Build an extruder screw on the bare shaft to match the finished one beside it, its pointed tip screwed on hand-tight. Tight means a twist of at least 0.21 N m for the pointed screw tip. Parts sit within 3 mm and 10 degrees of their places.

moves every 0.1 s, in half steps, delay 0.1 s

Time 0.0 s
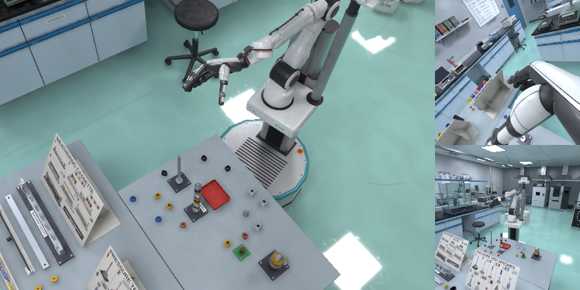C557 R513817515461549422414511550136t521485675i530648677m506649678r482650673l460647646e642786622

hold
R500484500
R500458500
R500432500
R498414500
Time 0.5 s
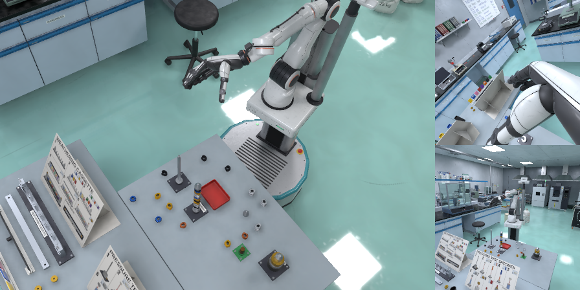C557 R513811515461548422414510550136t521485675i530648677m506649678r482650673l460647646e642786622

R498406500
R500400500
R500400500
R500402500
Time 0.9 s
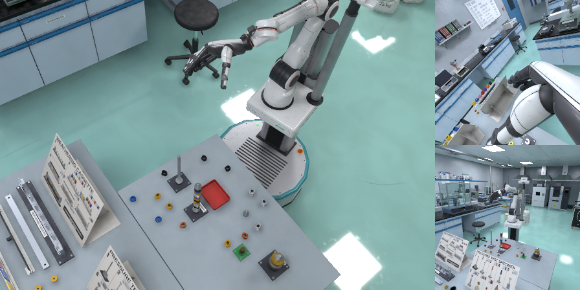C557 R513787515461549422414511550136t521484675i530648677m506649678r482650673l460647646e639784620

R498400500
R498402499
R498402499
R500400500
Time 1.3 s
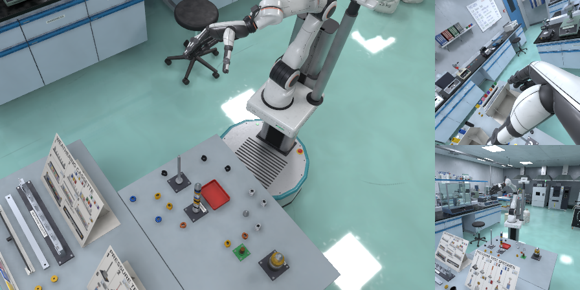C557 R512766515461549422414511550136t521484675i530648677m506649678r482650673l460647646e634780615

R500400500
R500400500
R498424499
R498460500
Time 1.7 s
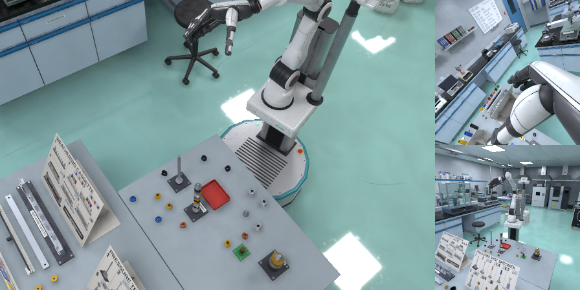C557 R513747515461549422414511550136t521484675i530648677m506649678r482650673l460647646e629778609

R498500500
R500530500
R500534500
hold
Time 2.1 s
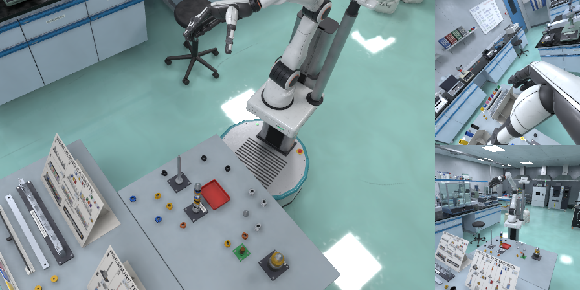C557 R512749514461549422414510550136t521484675i530648677m506649678r482650673l460647646e629778609

hold
hold
hold
B500495500
B501483500
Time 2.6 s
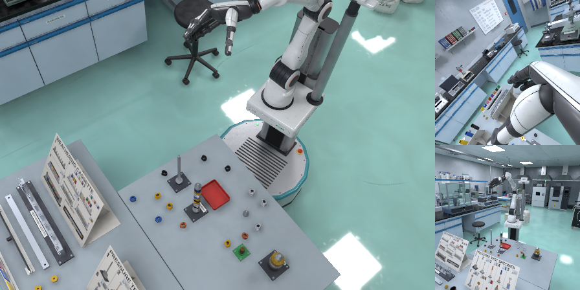C557 R513749515461549422414510550136t521484675i530648677m506649678r482650673l460647646e628778610

B503467500
R491502506 B504454500
B504449500
B503450500
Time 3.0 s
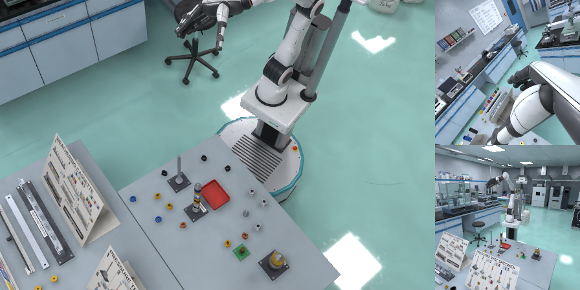C557 R502749521460549422414510550136t521484675i530648677m506649678r482650673l460647646e618778616

B503457500
B502470500
B501486500
hold
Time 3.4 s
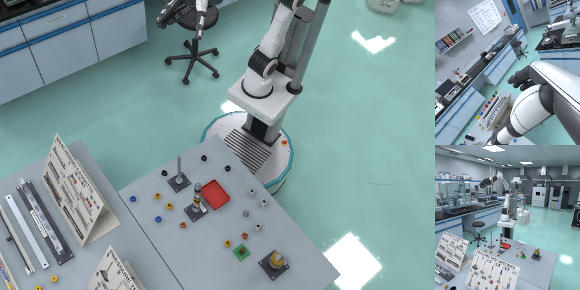C557 R485750533461548422414511549136t521484675i530649677m506649678r482650673l460647646e602778627

hold
hold
hold
hold
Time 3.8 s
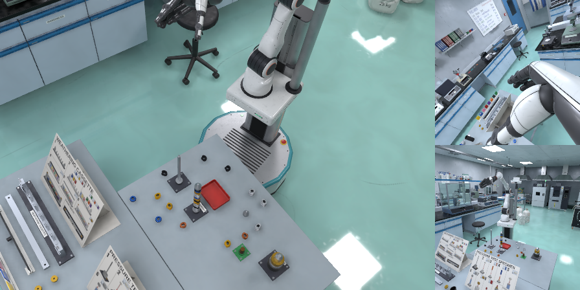C557 R486749532461549422414510550136t521484675i530649677m506649678r482650673l460647646e603778627

hold
hold
R500506500e500506500
R500516500e500518500
R500530500e500530500
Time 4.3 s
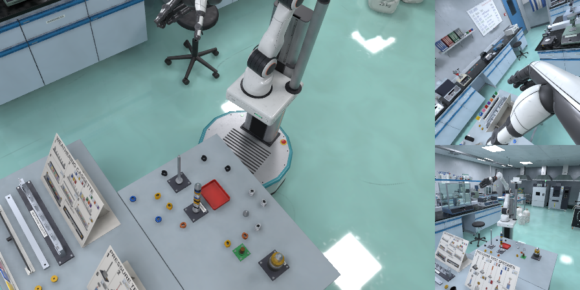C557 R486751532461549422414510550136t521484675i530649677m506649678r482650673l460647646e603779627

R498540500e502538501
R498552500e505542505
R500548502e503542503
R500538502e500540500
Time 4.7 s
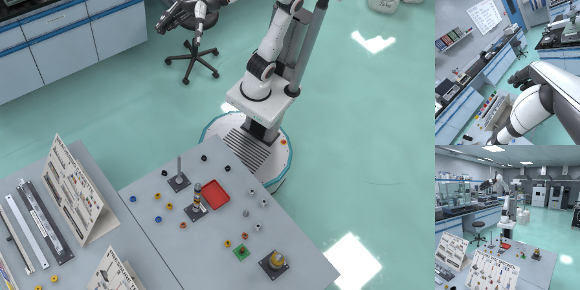C557 R486761532461549422414511550136t521484675i530649677m506649678r482650673l460647646e603788628

R500538500e498540499
R498540500e498540499
R498540500e500540500
R500540500e500540500
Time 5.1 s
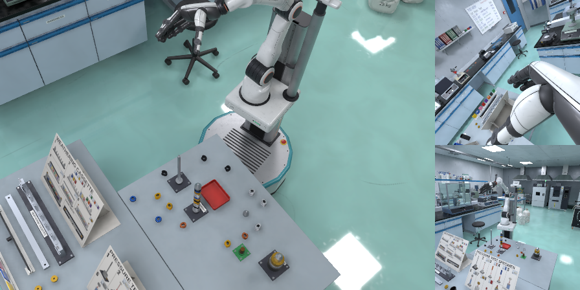C557 R486768532461549422414510550136t521484675i530649677m506649678r482650673l460647646e603795628

R500540500e500540500
R500540500e500540500
R500540500e500540500
R500540500e500540500
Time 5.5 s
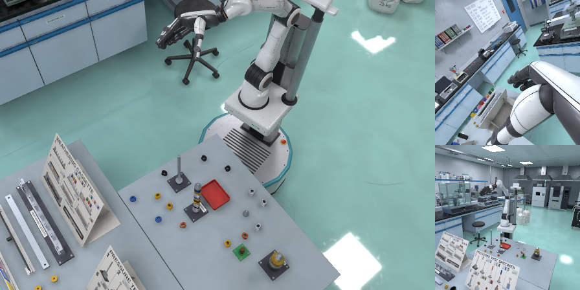C557 R486778532461548422414510550136t521484675i530649677m506649678r482650673l460647646e603806628

R499536502e500540498
R499532502e497540497
R500524500e495534495
Re495518497
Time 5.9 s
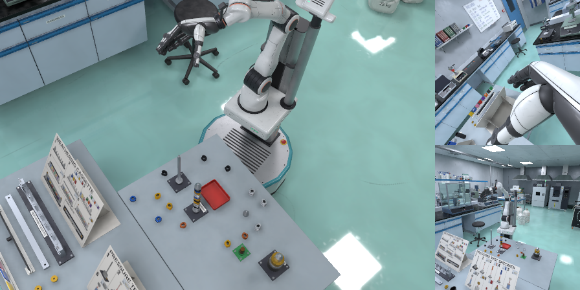C557 R486785532461548422414510550136t521484675i530649677m506649678r482650673l460647646e603812628

hold
hold
hold
hold
Rm500499500
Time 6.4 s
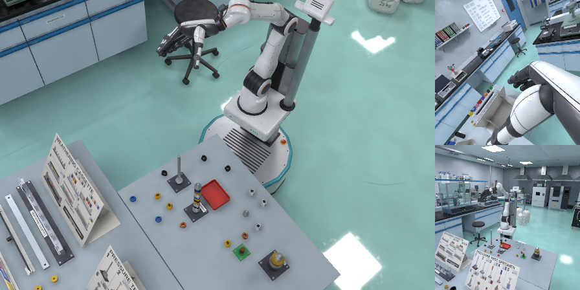C557 R486786532461549422414510550136t521484675i530649677m506649678r482650673l460647646e602814627

Ri498500500m500483501r500491501l500499501
Ri495500500m500440482r500454496l502475509
Ri493500499m502420448r502415462l507431500
Ri494500499m503440437r503426433l510413463
Rm502476455r503462435l506443435
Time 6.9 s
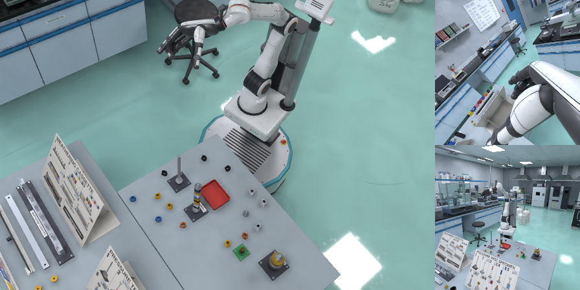C557 R486786532461549422414511550111t521484675i525648677m506585656r483594664l463613655e602814627

Rm501495482r501493462l501483446
Rm501499491r501499487l501500478
Rm500500494r500501495l501500492
Rr500500497
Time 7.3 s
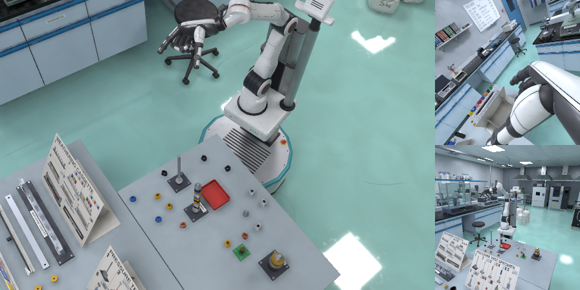C557 R486786532461549422414510550099t521484675i522648676m509561608r486557596l469555589e602814627

Rl500501496
hold
R501504498t500503501i500489502
R514518482504494499500t500509501i500484502
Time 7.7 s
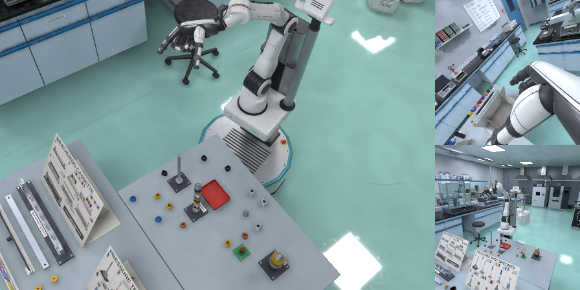C557 R486786532461549422414510550100t521484675i522648676m508561606r486557594l469556585e602814627

R528534464508488498500t500511501i500483501
R541548449511484495500t500511500i500487500
R549558440513482495500t500512500i500487500
R552562435516480496500t500513500i500486500
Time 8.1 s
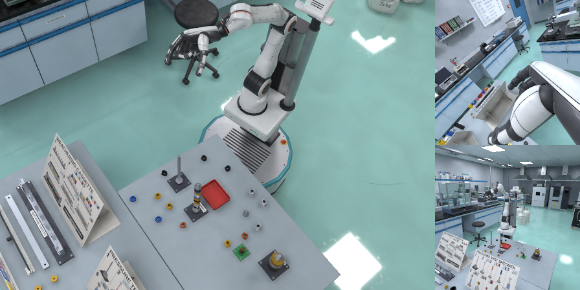C557 R492793525467553422411509544077t522496677i522628678m508562606r486557594l469556585e601815629

R552562435516480496500t500513500i500487496
R551562433514480497500t500512500i500488488
R551564433514480497500t500511500i502488480
R552566437514480497500t500510496i502490484
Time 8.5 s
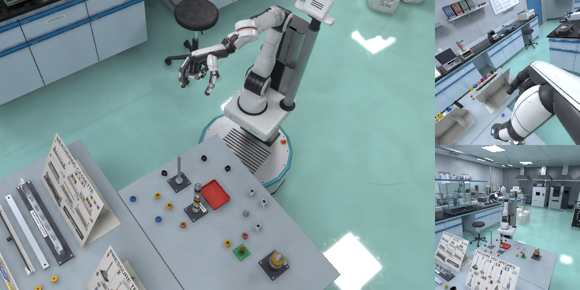C557 R504807511479562425406507532052t522512677i522609672m508561606r486557594l469556585e597815632

R553568441514480497500t500510490i501496492
R553570448514480497500t501511482i500498498
R554576451514480497500t501509482
R553580458512482499500t500503491
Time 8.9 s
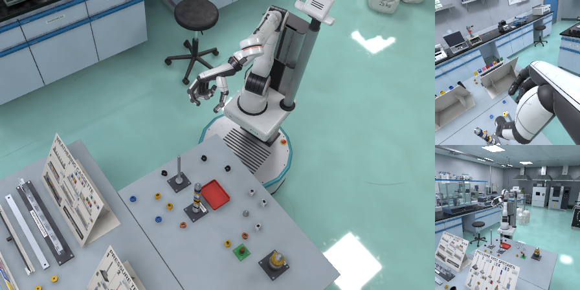C557 R517822498490570430402505520032t523528666i524600657m508561606r486557594l469556585e592814631

R552582462512484499500t500503496
R552584468510484500500t499500503i500498499m501500499
R549584475510486500500t500505501i501494498m501500496r500501497l501500497
R549588481510486500500t500499500i500499500m500501500r500501500l501500500
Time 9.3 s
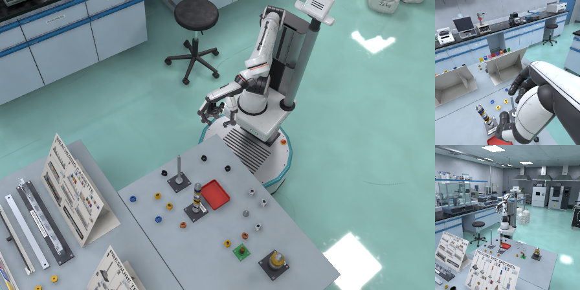C557 R530843489498577437400504507026t522532657i524598656m509561605r486557593l469556585e589813630

R548590486508486500500t501503497i500498500m500500499r500500499l501500499
R548592488508488500500t501499497i499504501m500500502r500500502l500500502
R549590490508488500500l500500501
R549592490508488500500
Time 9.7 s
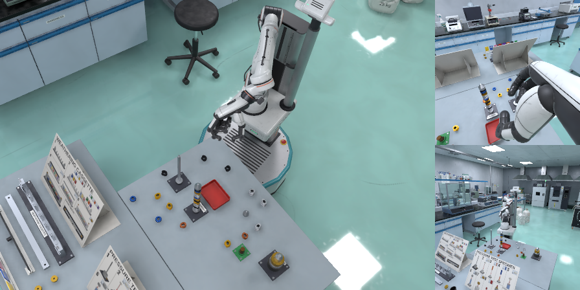C557 R541863486503582442400503498024t523534655i524598656m509562604r486557593l470556584e586813630

R547592490508488500500
R548592488508490500500
R548590488509490502500
R549592490511488501500
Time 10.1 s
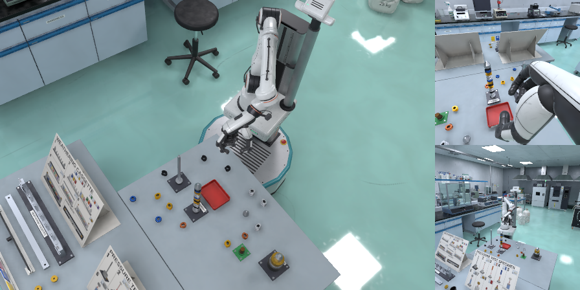C557 R553884483506585448400502490026t523534654i524599656m509562605r486557594l470556585e584812625

R549590490508488500500
R548592488508488500500
R548592488509488502500
R548592488509488502500
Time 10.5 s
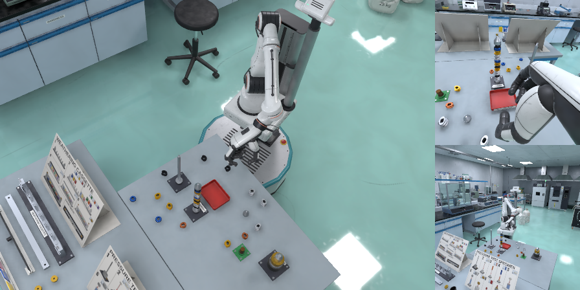C557 R564904481509589455402501482026t523534654i523599656m509562605r486557594l470556585e583811615

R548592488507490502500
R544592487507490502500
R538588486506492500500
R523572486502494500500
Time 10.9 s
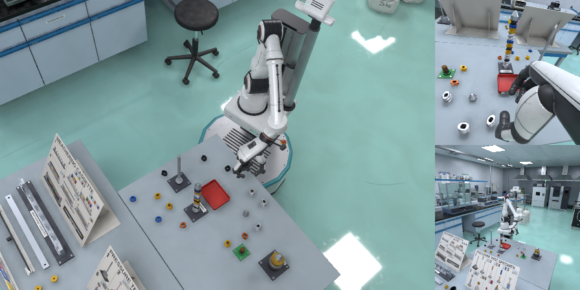C557 R573923479510591460403500475026t523534654i523599656m509562605r486557594l470556585e584811603

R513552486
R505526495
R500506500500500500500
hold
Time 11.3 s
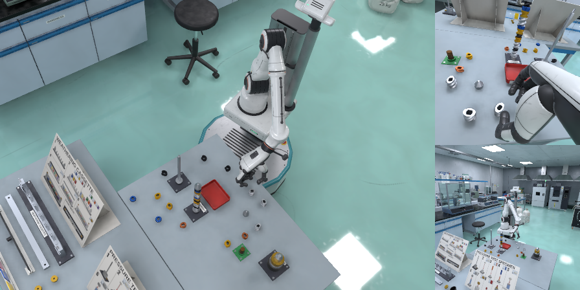C557 R577935476511592462404500473026t523533654i523599656m509562605r486557594l470556585e586812592

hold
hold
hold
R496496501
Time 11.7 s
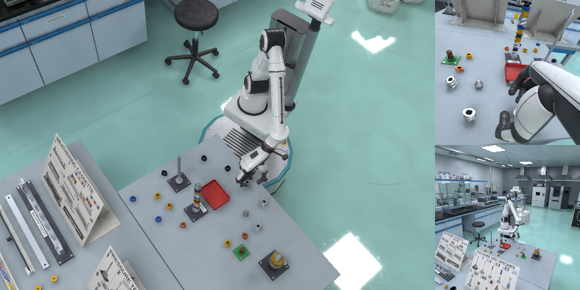C557 R577935476510592462404500473026t523533654i523599656m509562605r486557594l470556585e586812592

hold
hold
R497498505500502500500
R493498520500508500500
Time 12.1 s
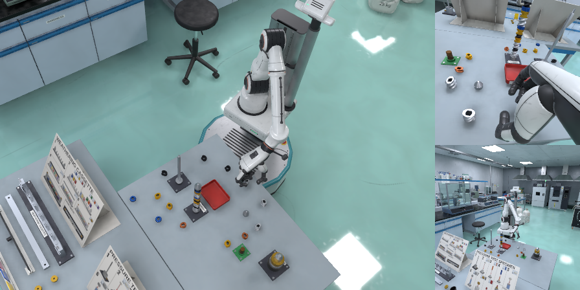C557 R576935476510592462404500473026t523533654i523599656m509562605r486557594l470556585e586812593

R488498536500518500500
R484500550500526500500
R481502554502528500500
R483500548502526500500
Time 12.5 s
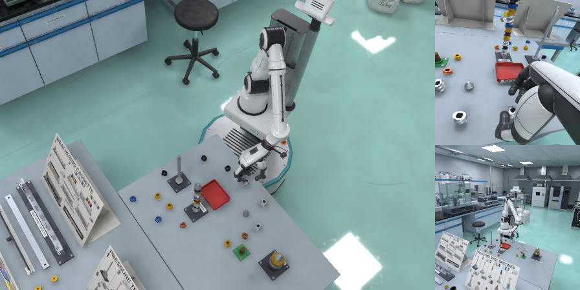C557 R574935483506592461401500485026t523533654i523599656m509562605r486557594l470556585e586811595

R486500536502520500500
R493500520502510500500
R498500509
R499500502
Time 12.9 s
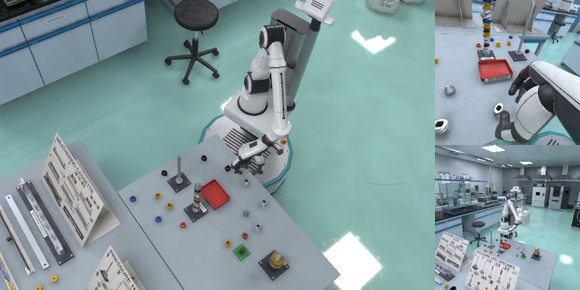C557 R571935491500592461400500499026t523533654i523599656m509562605r486557594l470556585e586811598

hold
hold
hold
R501518496t500502500i500498500
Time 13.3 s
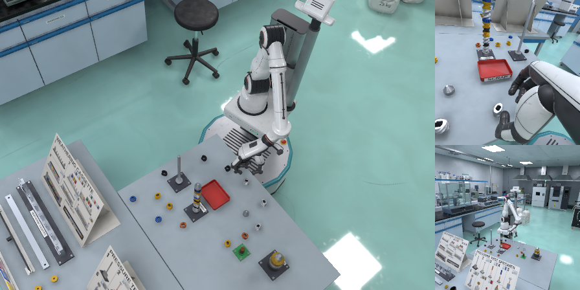C557 R571935491500592461400500499026t523533654i523599656m509562605r486557594l470556585e586811598

R501538489
R500548485
R500548485t500503500i500498500
R499540486t501505500i501496500
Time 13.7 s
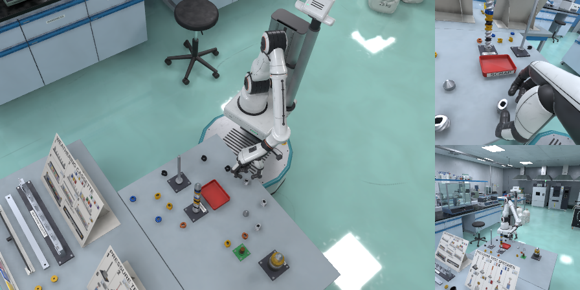C557 R571945488500592462400500499022t523536654i524597656m509562605r486557594l470556585e588813588

R499530488i501496500
R499514494i501496500
Rt500502500i500496500
R499498502t500502500i500496500
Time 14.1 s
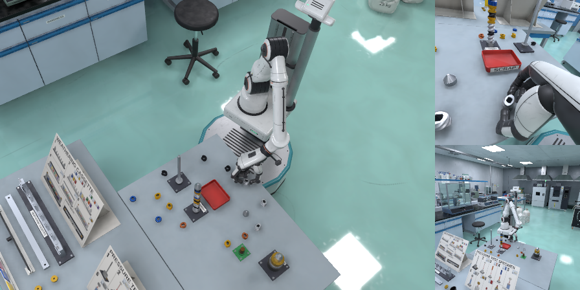C557 R571949486500592462400500499015t524540654i525592656m509562605r486557594l470556585e589814583

Rt500502500i500496500
Rt500498500i500499500
Rt500501499i500498499m500500499r500500499l501500499
Rt501505498i501495498m500500496r500500496l501500496
Rt501508497i501493497m500500495
R498494500m500500495r500500496l501501496
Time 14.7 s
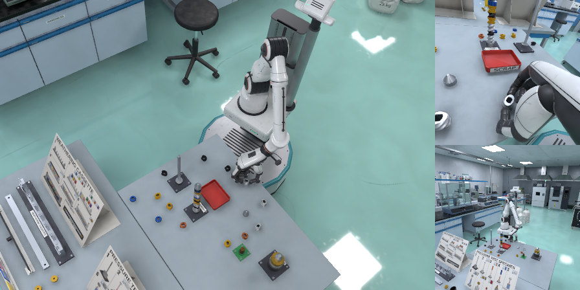C557 R571949486500592462400500499012t524542654i525589656m509562602r486557591l470556582e589814583

R496470501t500508498i501492497m500500495r500500496l501501496
R492442502500504500500m500500496r500501496
R472422505500508500500m500500496r500501496l500501497
R448416507500514500500m500500496r500501496l500501497
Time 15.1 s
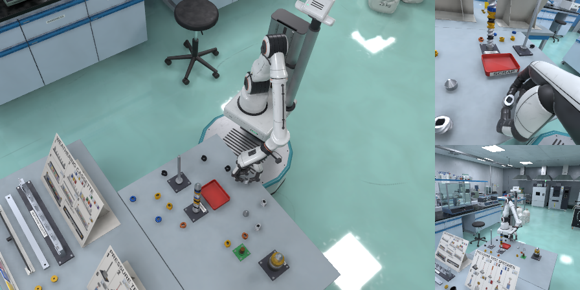C557 R570943486500592461400500500012t524542654i525588656m509562597r486557587l470557578e588813587

R428422508500518498500m500500496r500501496l500501497
R419432508500520500500m500501496r500501496l500501497
R416436509500522502500
R416434509500524502500m500502498r499502498l500501498
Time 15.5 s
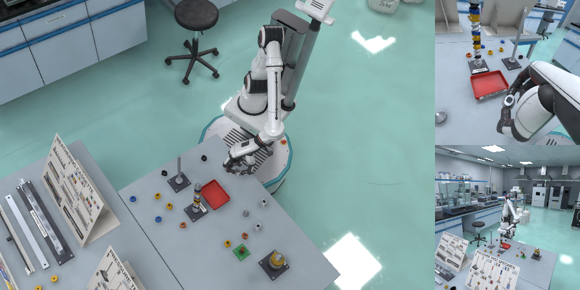C557 R556926487496592462401501512012t524542654i525588656m509562592r486558582l469558574e584811598

R416434509500524502500
R414434509500524502500
R414434509499524502500
R414432509499524502500
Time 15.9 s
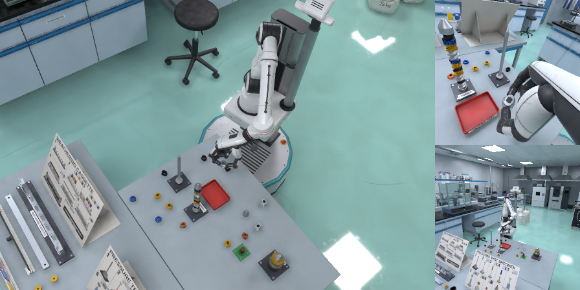C557 R538912489490592463404501529013t524542654i525588656m509564590r486560580l469559572e583811601

R414434509500524502500
R415436507500524502500
R415436507500524502500
R413434507501524504500
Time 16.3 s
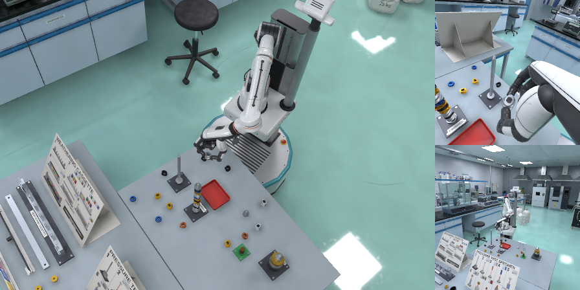C557 R519898490484592465411501545013t524542654i525588656m509564590r486560580l469559572e582811600

R413436505501524504500
R416444501500522502500
R429464489499516502500
R446482483499510502500
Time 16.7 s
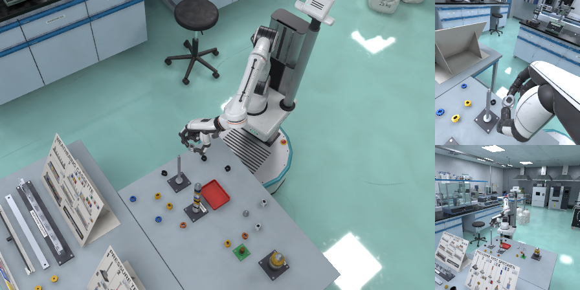C557 R498883491478592469420501560013t524542654i525588656m509564590r486560580l469559572e576813590

R472494486
hold
hold
hold
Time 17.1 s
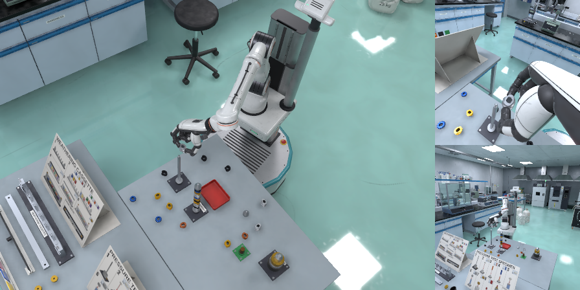C557 R493883488477592470422501563013t524542654i525588656m509564590r486560580l469559572e575814587

hold
hold
hold
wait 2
R490500484500502500500
